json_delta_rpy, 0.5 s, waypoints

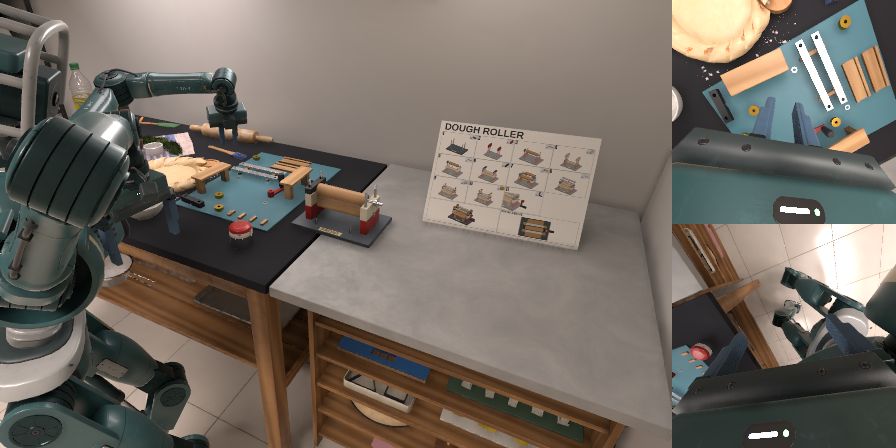R 199 -120 1133, 0 -1 -100, -84 -54 0, 110. L 470 470 1084, 2 36 -93, 100 -5 0, 25. Base. Camera 249 -857 1573, 35 78 -52, 91 -41 0

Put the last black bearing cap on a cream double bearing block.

{"right": {"position": {"x": 0.1, "y": -0.1, "z": -0.1}}, "left": {"position": {"x": 0.1, "y": -0.2, "z": -0.1}}, "base": {"forward": 12.3, "left": -26.2, "turn_left": 2.9}}
